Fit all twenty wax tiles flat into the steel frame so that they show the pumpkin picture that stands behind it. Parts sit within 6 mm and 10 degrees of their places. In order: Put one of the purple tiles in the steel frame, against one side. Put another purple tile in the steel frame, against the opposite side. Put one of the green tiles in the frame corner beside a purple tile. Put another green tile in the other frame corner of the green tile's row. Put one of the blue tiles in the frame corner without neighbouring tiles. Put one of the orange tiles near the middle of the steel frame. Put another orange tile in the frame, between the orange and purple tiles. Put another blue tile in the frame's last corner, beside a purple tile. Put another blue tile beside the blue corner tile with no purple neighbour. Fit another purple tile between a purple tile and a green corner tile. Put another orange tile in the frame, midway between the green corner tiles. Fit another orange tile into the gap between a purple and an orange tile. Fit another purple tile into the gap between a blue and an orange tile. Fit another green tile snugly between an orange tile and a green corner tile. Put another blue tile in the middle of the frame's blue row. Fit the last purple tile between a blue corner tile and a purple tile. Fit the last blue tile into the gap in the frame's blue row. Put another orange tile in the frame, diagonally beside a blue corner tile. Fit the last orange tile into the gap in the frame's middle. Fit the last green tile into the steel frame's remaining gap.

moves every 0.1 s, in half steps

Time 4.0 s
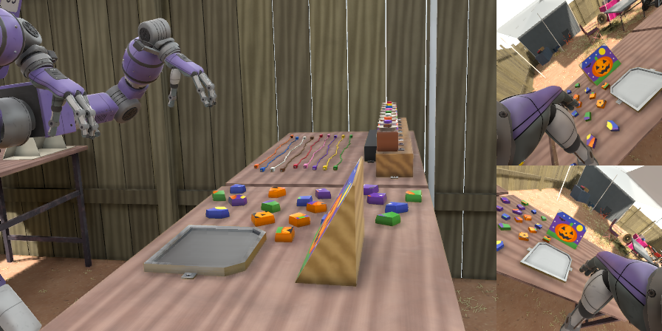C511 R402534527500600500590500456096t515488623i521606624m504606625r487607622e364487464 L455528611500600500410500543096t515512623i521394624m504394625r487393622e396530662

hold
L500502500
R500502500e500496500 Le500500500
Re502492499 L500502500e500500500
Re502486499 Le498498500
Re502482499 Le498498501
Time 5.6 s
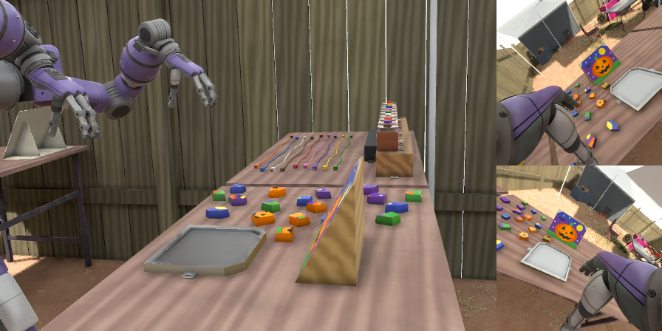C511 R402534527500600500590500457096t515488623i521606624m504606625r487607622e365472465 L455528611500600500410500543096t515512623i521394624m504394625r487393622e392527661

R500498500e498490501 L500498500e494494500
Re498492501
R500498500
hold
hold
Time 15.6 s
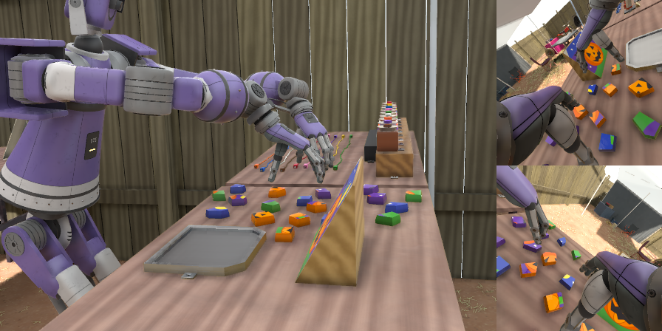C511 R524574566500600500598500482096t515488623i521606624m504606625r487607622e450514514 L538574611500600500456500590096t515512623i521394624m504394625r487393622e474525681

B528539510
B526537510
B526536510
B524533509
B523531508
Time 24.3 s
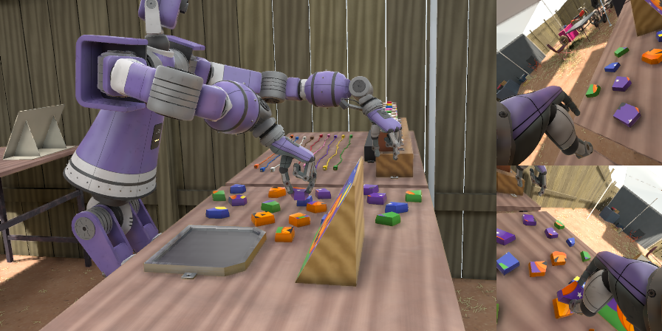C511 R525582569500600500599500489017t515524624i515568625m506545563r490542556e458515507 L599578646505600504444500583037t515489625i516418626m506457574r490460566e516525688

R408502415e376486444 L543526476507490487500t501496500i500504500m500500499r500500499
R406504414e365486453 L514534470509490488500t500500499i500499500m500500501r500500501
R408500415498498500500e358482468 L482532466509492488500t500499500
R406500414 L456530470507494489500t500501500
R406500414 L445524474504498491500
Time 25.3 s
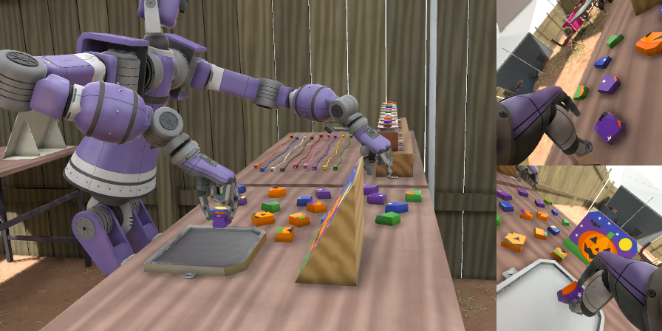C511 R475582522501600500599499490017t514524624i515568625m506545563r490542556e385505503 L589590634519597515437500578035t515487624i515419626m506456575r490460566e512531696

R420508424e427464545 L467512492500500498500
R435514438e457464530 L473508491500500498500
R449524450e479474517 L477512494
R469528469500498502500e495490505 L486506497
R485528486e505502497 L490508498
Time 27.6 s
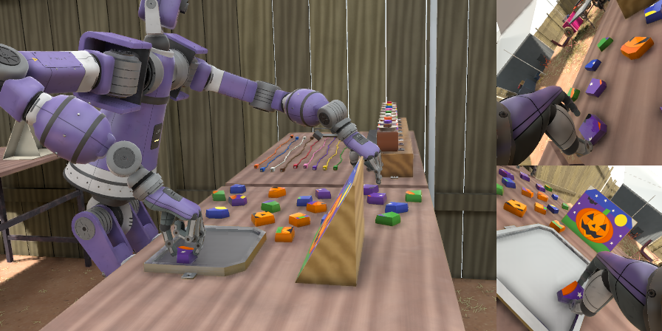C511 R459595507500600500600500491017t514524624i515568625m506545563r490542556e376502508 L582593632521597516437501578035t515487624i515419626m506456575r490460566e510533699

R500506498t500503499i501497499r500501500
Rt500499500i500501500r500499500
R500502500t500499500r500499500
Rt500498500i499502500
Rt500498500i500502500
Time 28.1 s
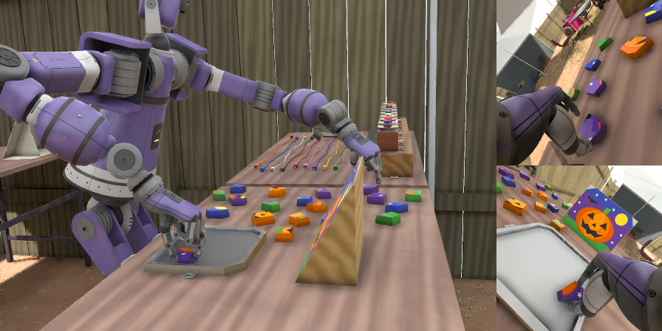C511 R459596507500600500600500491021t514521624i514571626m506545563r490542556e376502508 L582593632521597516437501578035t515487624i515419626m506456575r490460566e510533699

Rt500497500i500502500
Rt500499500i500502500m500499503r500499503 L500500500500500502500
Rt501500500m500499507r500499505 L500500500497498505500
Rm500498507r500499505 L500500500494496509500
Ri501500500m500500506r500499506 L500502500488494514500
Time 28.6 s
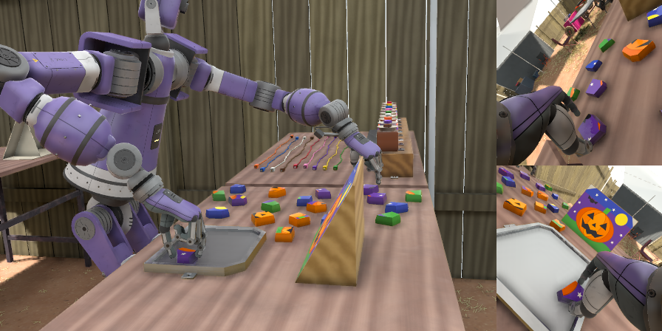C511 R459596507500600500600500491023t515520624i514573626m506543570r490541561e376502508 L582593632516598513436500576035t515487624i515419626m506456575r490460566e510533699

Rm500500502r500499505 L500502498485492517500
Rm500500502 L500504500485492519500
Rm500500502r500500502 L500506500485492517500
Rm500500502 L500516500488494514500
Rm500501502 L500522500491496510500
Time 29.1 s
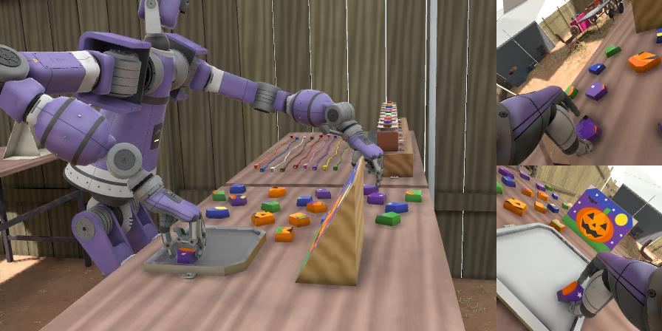C511 R459596507500600500600500491023t515520624i515573626m506543573r490540566e376502508 L581596631502600502431500572035t515487624i515419626m506456575r490460566e510534698

L500520500
L500514500t500497500i500503500e500500498
L498510500t500491500i500508500e500496498
Lt500488500i500512500
L500502500t500489500i500513500
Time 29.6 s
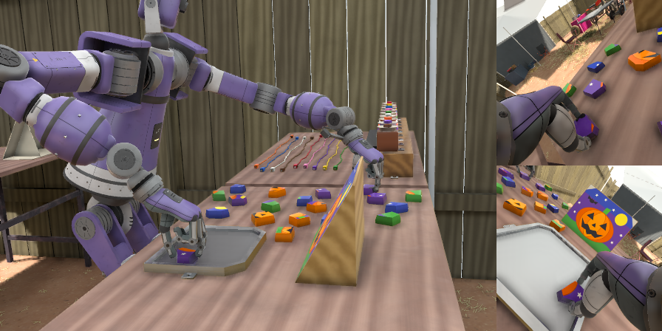C511 R459596507500600500600500491023t515520624i515573626m506544574r490540566e376502508 L581598631500600500430500572025t515481625i515426626m506456575r490460566e510535697

Lt500500499i500503499m500500499
Lt500495499i501506498m500500498r500500498
Lt501490498i502510497m500500497r500500497
Lt501488498i501511498m500500497r500500497
Lt501487498i501511498m500500497r500500497
R498498500 L500498500m500500497r500500497
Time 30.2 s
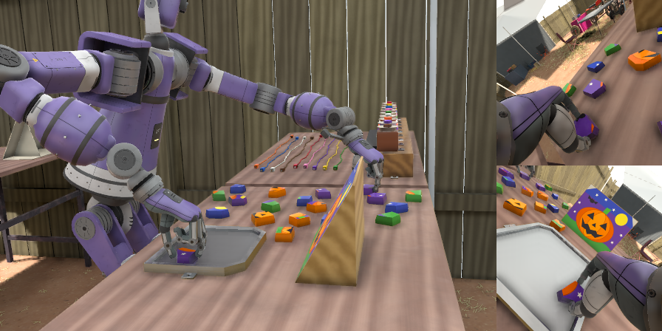C511 R459596507500600500600500491023t515520624i515573626m506544574r490540566e377502508 L581598631500600500430500572024t515481624i515427625m506456571r490460563e510535696

R500492500 L500480500t501488498m500500497r500500497
R500486500 L499458498m500500497r500500497
R500478500 L488436489500498500500
R500474498 L473426477m500500497r500499497
R504470491 L446442453500496500500
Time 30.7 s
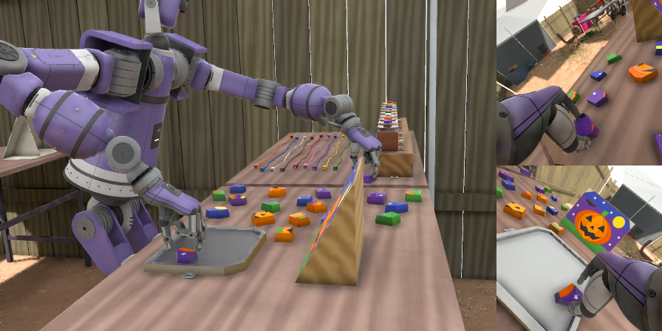C511 R459592507500600500600500491023t515520624i515573626m506544574r490540566e376499508 L578587629500600501430500571024t515481624i515427625m506456567r490459558e510531699

R511470482 L421464430500494500500m500500497r500499498
R516472469 L404484416500492502500
R519478459 L404494416500492502500m500499498r500499499e506514477
R521482452 L402500415500492502500e509518465
R518484445e515500491 L402500415500492500500e509524455
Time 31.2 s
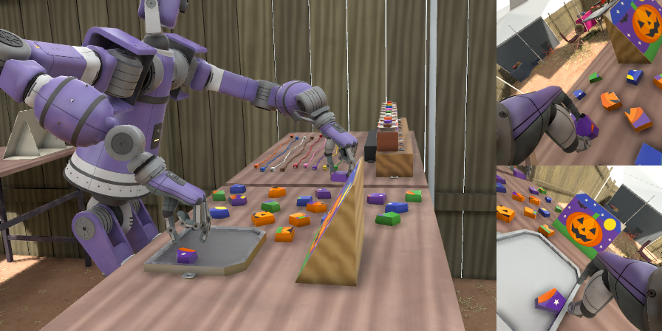C511 R463585499500600500600500491023t515520624i515573626m506544574r490540566e379494507 L555582609500600500425500567025t515481624i515427625m506455563r490458556e511533696

R509488440 L403500418500492500500e508528444
R499490440 L404500416500492502500e509528432
R488492443 L404500416500492502500e507528423
R480494448 L403502418500492500500e503528414
R473494454 L400500415500492500500e498528404
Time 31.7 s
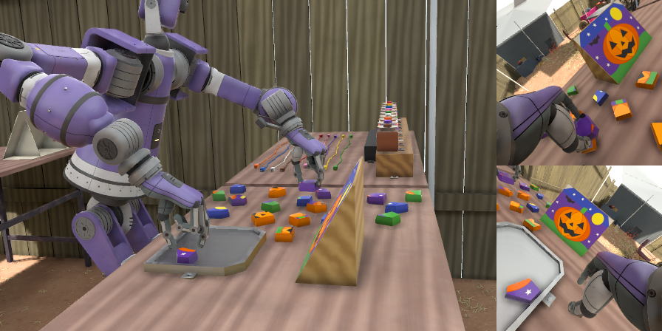C511 R463583484500600500600500491023t515520624i515573626m506544574r490540566e379497506 L531582587500600500421500561025t515481624i515427625m506455563r490458556e513540678

R469496461 L402500415500492500500e491528397
R469496469 L404500416500492500500e484524393
R469496476 L405500418500492500500e476522391
R470496480 L403498418500494500500e467516388
R473498483 L401502417500494500500e461510387
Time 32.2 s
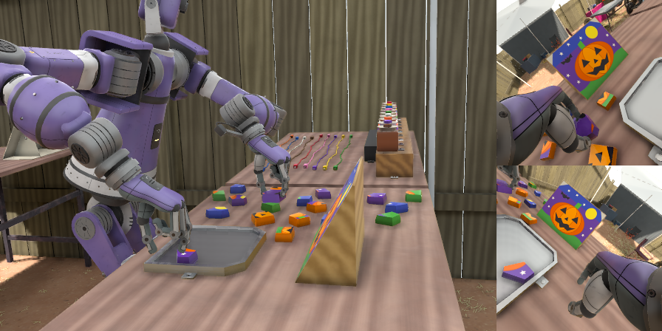C511 R455582476500600500600500491023t515520624i515573626m506544574r490540566e375498509 L506582565500600500416500555025t515481624i515427625m506455563r490458556e508546650

R477498486 L407502420500492500500e466490392
R480500489 L415508427500492500500e461488401
R485498492 L431514439500494500500e458496423
R491498496 L446522453
R494500499 L468528471e465520475
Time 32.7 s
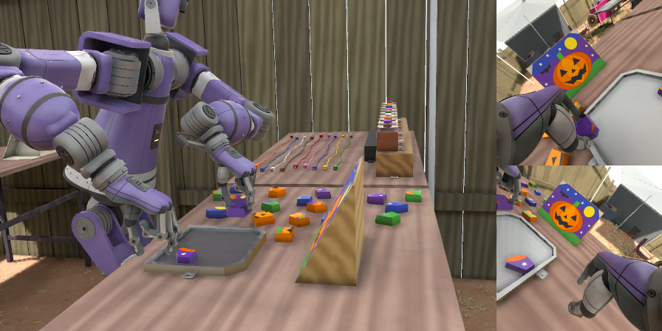C511 R450581473500600500600500491023t515520624i515573626m506544574r490540566e373499510 L486585547500600500413500550025t515481624i515427625m506455563r490458556e498546627

R498500500 L485528488
L495518497
L498506500498498500500
hold
L500500500
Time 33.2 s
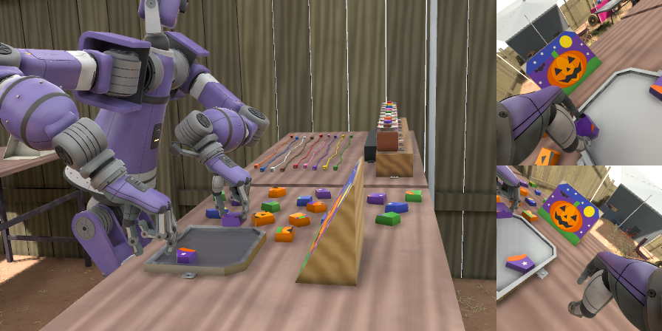C511 R450581473500600500600500491023t515520624i515573626m506544574r490540566e373499510 L483589545500600500413500549025t515481624i515427625m506455563r490458556e495549626

hold
L500506498
L501514496500498500500
L500520498
L500520500500498500500
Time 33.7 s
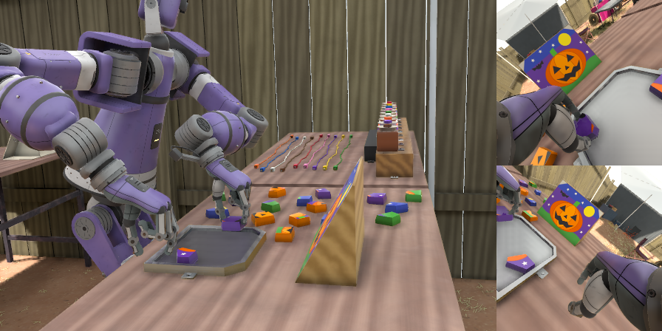C511 R450581473500600500600500491023t515520624i515573626m506544574r490540566e373499510 L484592545500600500413500549025t515481624i515427625m506455563r490458556e494549626

L500520500
L500520500
L500516500
L500512500t501491499i501509499r500499500
L500506500t500497500i500503500r500499500
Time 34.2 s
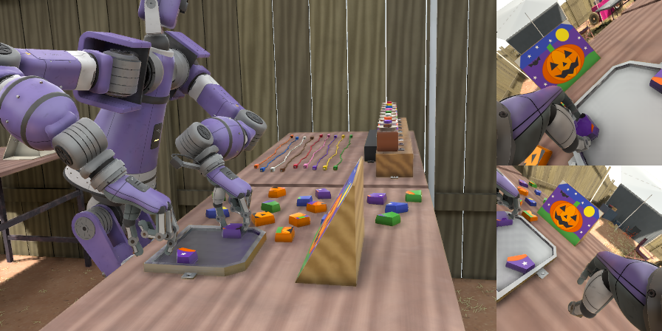C511 R450581473500600500600500491023t515520624i515573626m506544574r490540566e373499510 L484596545500600500412500548025t515481624i515427625m506455563r490457556e493551626

L500504502t500501500i500499500r500501500
Lt500501500r500501500
Lt500502500i500498500
Lt500502500i500498500
Lt500503500i500497500
R500496500 L502498500t500502500m500501502r500500502
R501480502500502500500 L502488500m500501506r500501505
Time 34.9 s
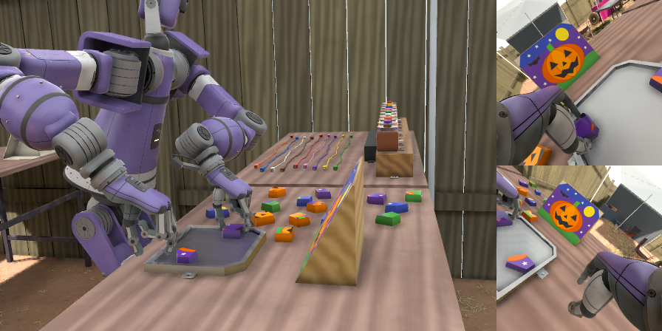C511 R450581473500600500600500491023t515520624i515573626m506544574r490540566e373499510 L484596545500600500412500548031t515484625i515423626m506455563r490458556e493552627

R511460507 L502476500m500502507r500502506
R533444523502506499500 L505464505m500501507r500502506
R560438538504512499500 L511456513m500500505r500501505
R583450554506516500500 L527462532m500499504e531484524
R603460567506518500500t500497500i500503500 L541470548e542486544
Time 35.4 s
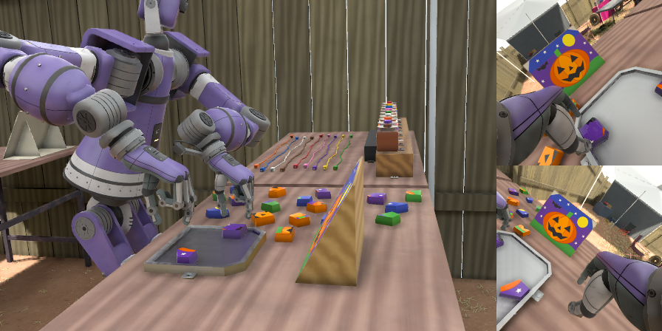C511 R461568480500600502599500484023t515520624i515573626m506544574r490540566e375492510 L486588548500600500412501548031t515485625i515422626m506457573r490460565e497549629

R611470574507520498500e554496468 L552482563
R611472574507522498500e559522463 L554488570
R610474571507524498500e568542460 L552492571
R610474569507524496500e574556459 L552494571r500500501
R610476571507522496500 L551496575
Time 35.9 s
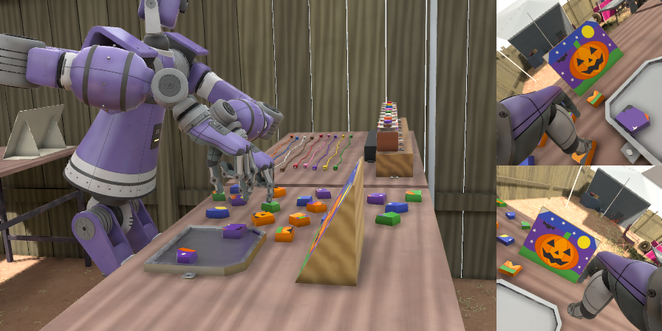C511 R489561500502600508594500465027t515518624i515576626m506544574r490540566e392498500 L500584566500600499412501548031t515485625i515422626m506456574r490460566e507547647

R610472571505522495500 L549496576
R608474571505522497500 L545498575
R610474571505522497500 L544498577
R611476574507522496500 L544496579e512482592
R611476574505522495500 L543496581e509478593
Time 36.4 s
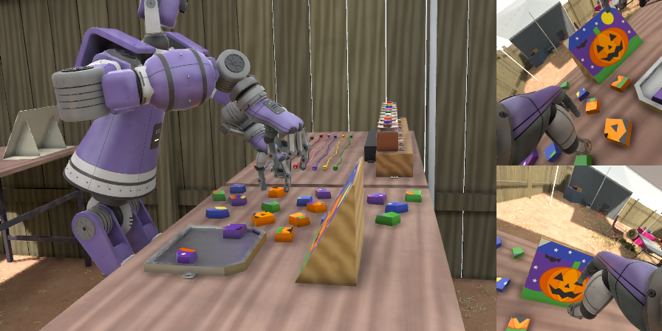C511 R518554519507599512585500448027t515518624i515576626m506544574r490540566e423514496 L511583586500600500412501548031t515485625i515422626m506456574r490460566e511545671

R609476573505522495500 L539496580e502476591
R607476573505520497500 L535498581
R609474573505520495500 L535496583
R609476573503520495500 L532498585
R609476573503522495500 L530496584
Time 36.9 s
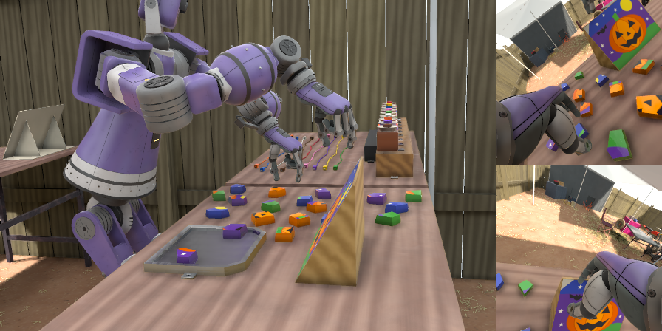C511 R546548537513598515574500433027t515518624i515576626m506544574r490540566e459520508 L520582608500600500412500548031t515485625i515422626m506456574r490460566e508539695

R609476575503522495500e613486584 L528496586e471462590
R611482576503522495500e604480593 L525496587
R604498570503520495500e589484597 L523496586
R586540559503516495500 L523496588
R558580540501510494500 L519496585
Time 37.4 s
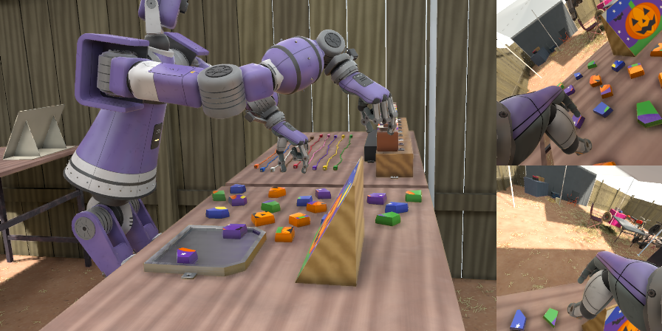C511 R573547556519597515561501420027t515518624i515576626m506544574r490540566e483518532 L527581630500600500412501548031t515485625i515422626m506456574r490460566e498529718

R530618518501506496500 L516498583
R511632505 L513496578
R500636498e485558509 L511496569
R498628500 L509496562
R499608498 L508498551
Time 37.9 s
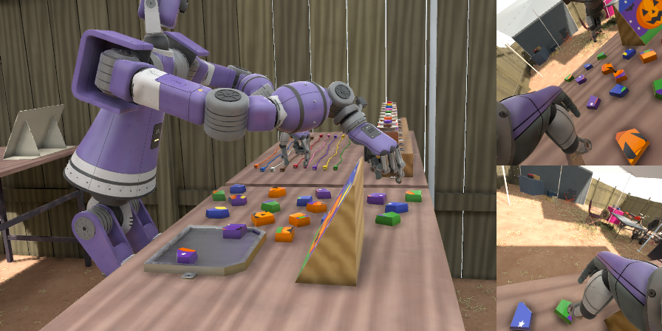C511 R577578558521597515558500419027t515518624i515576626m506544574r490540566e483531539 L530580649500600500412501548031t515485625i515422626m506456574r490460566e485519732

R500588500 L504500542
R500562498 L503500530
R500542500 L503500521
R498522500 L501500513
R500508500 L501500504
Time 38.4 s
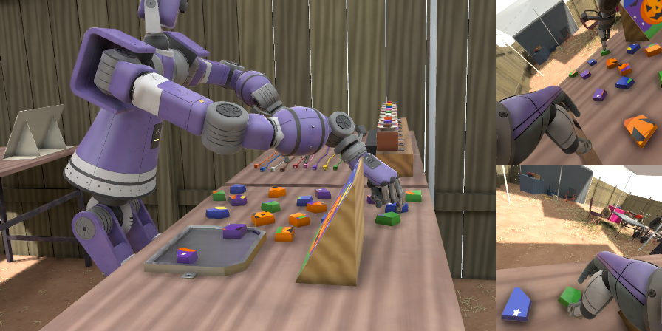C511 R577593558521597515559500419027t515518624i515576626m506544574r490540566e482538542 L531580657500600500412500548031t515485625i515422626m506456574r490460566e479515736

hold
R500500500
R500500500
R502506500
R505512503
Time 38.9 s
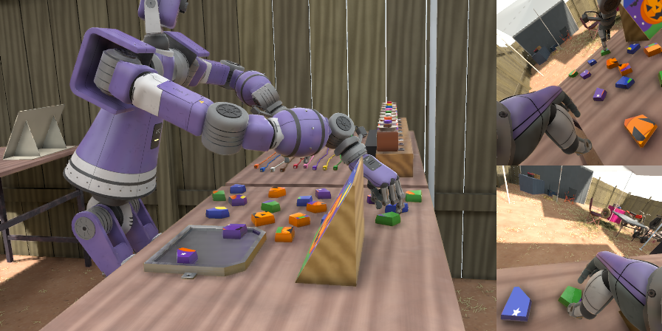C511 R577594558521597515558500419027t515518624i515576626m506544574r490540566e482538543 L531580657500600500412500548031t515485625i515422626m506456574r490460566e479515736

R505520503
R503520503
R500516500
R500510500t500504500i499497500
R500506500t500509500i499491500
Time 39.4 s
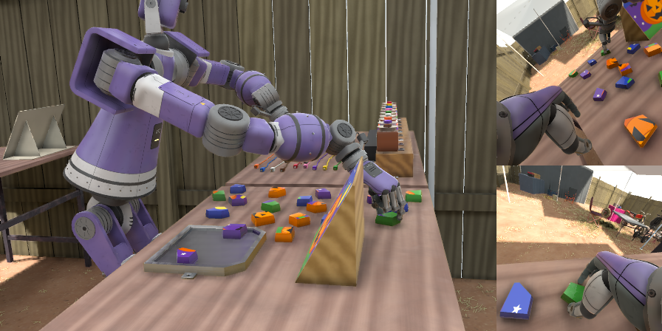C511 R577598559521597515559500419025t515519624i515575626m506544574r490540566e482540545 L531580656500600500412500548031t515485625i515422626m506456574r490460566e479515736

R500504500t500512500i500487500
Rt500511500i501487500
Rt500501500i501496499
Rt501505498i502492497m500500498r500500499 L500500500
Rt501510497i502488496m500500497r500500497
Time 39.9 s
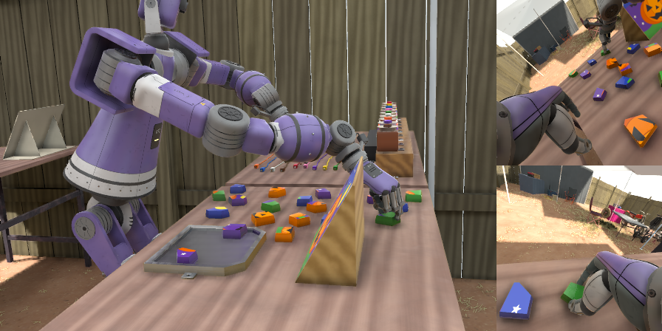C511 R578598559521596515558500419018t515523625i516569626m506544573r490540565e482540545 L531580656500600500412500548031t515485625i515422626m506456574r490460566e479515736

Rt501512497m500500497
Rt501513497i501488497m500500497r500500497
R500496500m500500497r500500497
R500480500m500500497 L504500493
R498460500t500512497m500500497r500500497e503480482 L508500485500502500500
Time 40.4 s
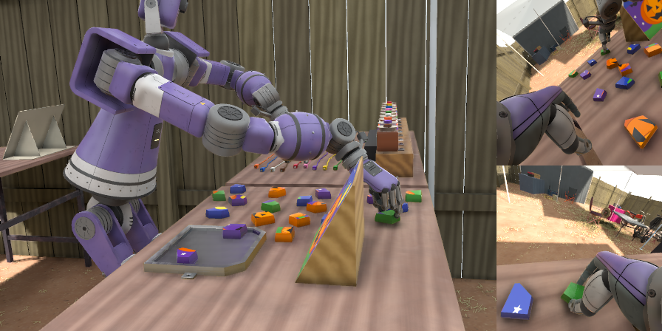C511 R577597559521597515558500419017t515524624i515568625m507544569r490540561e482540545 L531580656500600500412500548031t515485625i515422626m506456574r490460566e479515736

R484438506500494500500e493474461 L512502478
R464430513500486500500m500500497r500501497 L515504473502504500500
R430444523500470500500 L517504465500506500500
R401466533500458502500t501512497m500500497r500501498 L519504459500506500500t500502500i500497500
R380484533500450502500e422500408 L521504452500506500500t500503500i500496500
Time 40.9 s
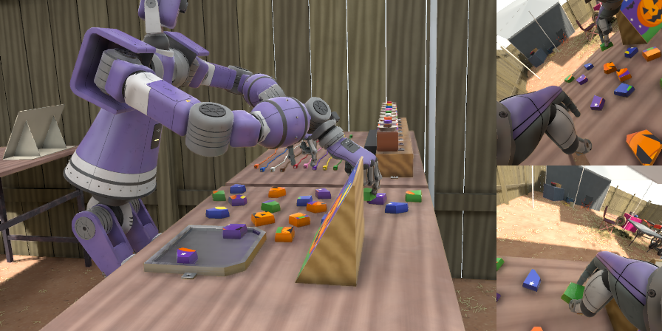C511 R561583565517597519575499434017t515524624i515568625m507544564r490541557e474537529 L535581647500600500415500552033t515486625i515420626m506456574r490460566e486520731

R375492530500446502500m500501498r499501499e417494413 L521504443500508500500t500503500
R377498522502446500500e413490422 L519504441500508500500e546520456
R373500519501442502500e405484426 L516506436500510500500
R373502511501440502500e402474432 L510506435500510500500
R374502501501440502500e398466437 L502508435500512500500
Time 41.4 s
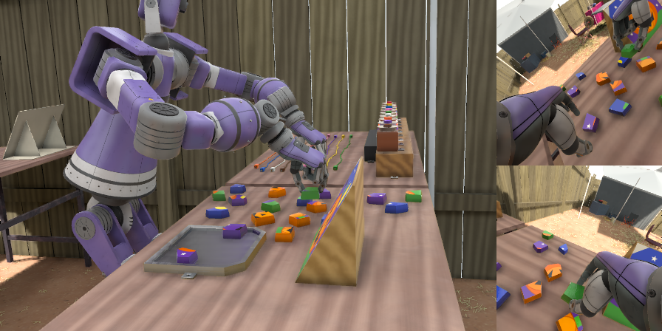C511 R529582569506597525598499478018t515524624i515568625m507545563r489542556e452533509 L540583631499600500419499559036t515488625i515418626m506456574r490460566e498526719

R372502490502438500500e389452441 L492508434500512500500
R374500482502436500500e387444450 L483508436500512500500
R377500471500434502500 L475506438500512498500
R380502461500434502500 L467510444500512498500
R389500451502436500500t502512498r500501500 L461508451498512500500
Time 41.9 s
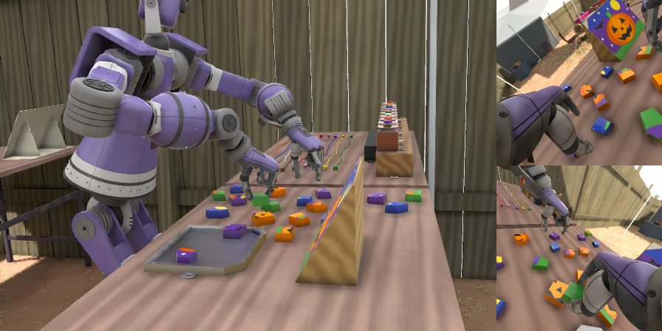C511 R496582562491597523594500534018t515524624i515568625m507545563r489542556e423519497 L534585615500600501426500568036t515488625i515418626m506456574r490460566e505532708

R402500446502442500500 L458508461498510500500
R411500438501446502500 L455508466500508500500
R414500433500446502500 L452508469500508500500
R414500424502444500500 L452508471500508500500
R414500416502442500500 L449510475500508500500
